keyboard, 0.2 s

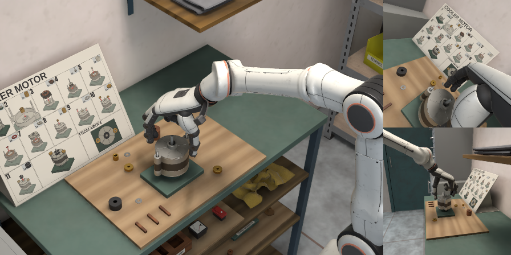R -32 1186 1252, -2 100 0, -89 -2 46, 102, tips 21 5 177, 34 128 178, 9 128 178, -14 58 92, -30 54 82. Camera 1325, 1 67 74, 100 -2 0

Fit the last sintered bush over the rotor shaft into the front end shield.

> a1 r22 little 0 0 1
